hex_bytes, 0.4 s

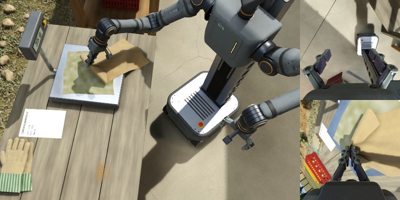R -258 1188 741, -46 83 -33, 62 56 54, 3. L 377 1058 330, 0 100 0, -63 0 78, 106. Camera 2098, 4 91 42, 100 -4 0

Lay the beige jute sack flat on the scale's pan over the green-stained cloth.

7F25A49B98BB8167F9F10800800800800800800000
